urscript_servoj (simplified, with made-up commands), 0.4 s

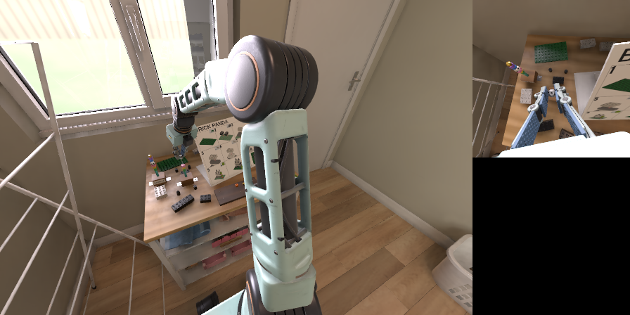R joints 17 20 27 98 -4 37 -11, 626 90 182, 44 17 -88, 36 -93 0, 17. Torso joints 146. Base. Camera -1 99 596, 73 -33 -60, -42 -91 0
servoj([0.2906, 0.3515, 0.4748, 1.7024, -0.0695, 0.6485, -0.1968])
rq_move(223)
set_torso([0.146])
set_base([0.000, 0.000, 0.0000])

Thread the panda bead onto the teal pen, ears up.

servoj([0.2778, 0.3836, 0.4597, 1.7516, -0.0866, 0.5680, -0.1890])
rq_move(229)
